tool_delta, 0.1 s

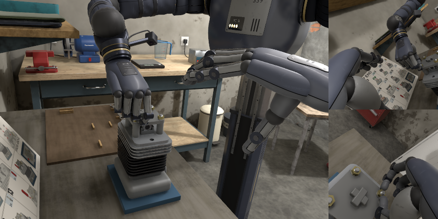R -48 232 497, 0 100 0, 56 0 -83, 2, tips 16 34 106, 21 58 109, 7 45 63, -10 43 56, -22 42 51. L 91 120 319, -51 76 40, 60 65 -47, 96, tips 15 12 123, 21 -106 124, 4 -107 125, -13 -107 121, -28 -103 103. Base. Camera 1286, 3 36 93, 100 -7 0

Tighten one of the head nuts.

R499498501500500500498t500499500i500501500m500500501r499499500l500500500 L500499501500500500500t500499501i500500500m500501500l500498500
